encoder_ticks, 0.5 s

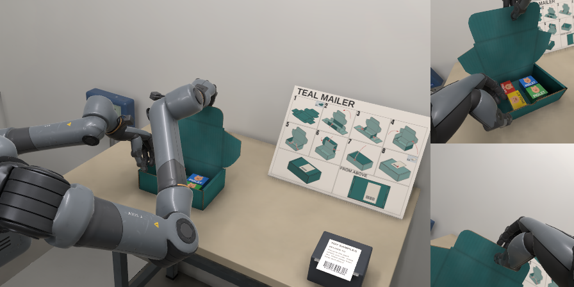R joints 43 30 -28 98 19 -52 43, 732 -71 257, 49 32 -81, 83 11 55, 15, tips 17 31 124, 25 62 125, 6 62 124, -14 58 121. L joints 40 34 -46 109 30 -74 81, 599 1 94, -2 -43 -90, -99 -14 9, 32, tips 17 -23 124, 26 -71 125, 6 -71 125, -15 -69 120. Torso joints 622. Base. Camera -269 -788 801, 74 48 -48, 57 -82 5
2541,2390,1728,3167,2262,1453,2542,15,17,31,124,25,62,125,6,62,124,-14,58,121,2501,2432,1524,3285,2387,1201,2972,32,17,-23,124,26,-71,125,6,-71,125,-15,-69,120,622,0,0,2048

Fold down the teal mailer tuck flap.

2539,2396,1719,3164,2252,1473,2555,0,17,39,124,25,54,125,6,55,124,-13,52,121,2493,2430,1523,3275,2397,1208,2972,31,17,-22,124,26,-71,125,6,-71,125,-15,-76,123,622,0,0,2048
